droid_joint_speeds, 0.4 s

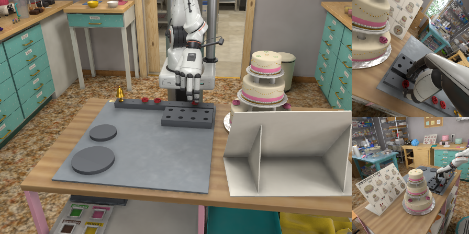R joints -17 -10 139 -46 25 49, 502 104 75, -1 -1 -100, 100 -9 -1, 40, tips 22 36 177, 34 97 178, 9 97 178, -14 57 94, -30 55 85. Torso joints 460. Base. Camera 1763 181 694, -86 -11 -50, -12 99 -2

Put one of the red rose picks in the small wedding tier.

[0.00, 0.09, 0.04, -0.20, -0.12, 0.28, 0.71, 0.000, 0.000, 0.000, 0.000, 0.000, 0.000, 0.000, 0.000, 0.000, 0.000, 0.000, 0.000, 0.000, 0.000, 0.000, 0.000, 0.000, 0.000, 0.000]
